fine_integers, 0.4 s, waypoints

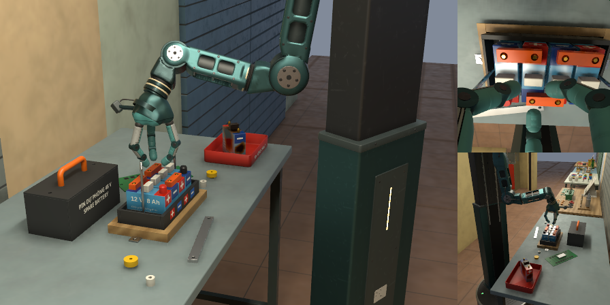R 290 282 935, 0 1 -100, 5 -100 -1, 33, tips 0 -25 152, 21 12 152, -21 12 152. Base. Camera -842 1039 1450, 71 -62 -35, -66 -75 0
28997,28209,93512,-31345,-833,26,3275,0,-2545,15213,2088,1206,15190,-2119,1224,15207,0,0,0

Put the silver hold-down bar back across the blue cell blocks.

16296,27017,90403,-31301,-2473,-68,4569,0,-2998,15225,2604,1561,15235,-2595,1556,15239,-11,-1,0
